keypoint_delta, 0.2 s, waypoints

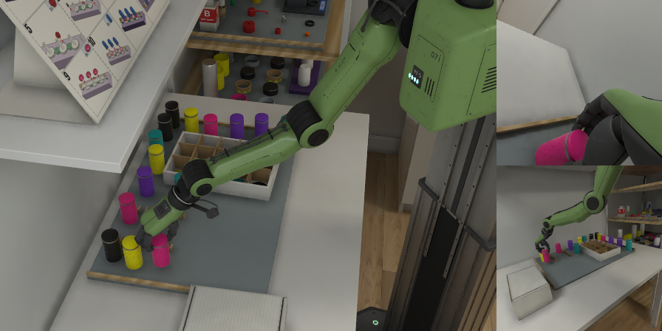R -218 1177 1056, -12 97 22, -86 1 -50, 38, tips 15 20 125, 24 73 126, 6 73 125, -10 40 59. Base. Camera 1293, 0 66 75, 100 0 0

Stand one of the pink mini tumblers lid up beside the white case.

R523464592521498490538503525t501514498i499493499m500495499r500501497 B500500500
